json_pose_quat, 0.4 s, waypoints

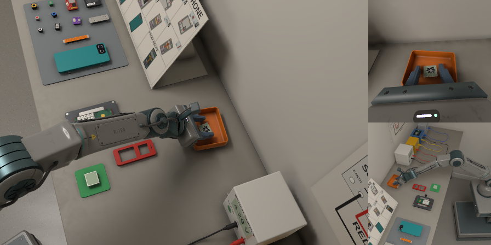R 856 -63 23, 75 -19 -63, -25 -97 -1, 47. Base. Camera 422 -360 975, 36 32 -88, 77 -63 9
{"arm": {"position": [0.856, -0.063, 0.023], "rotation": [0.052, 0.896, -0.117, 0.425], "gripper": 0.047}, "base": [0.000, 0.000, 0.000]}

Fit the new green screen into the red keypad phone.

{"arm": {"position": [0.817, -0.055, 0.057], "rotation": [0.054, 0.895, -0.121, 0.425]}}
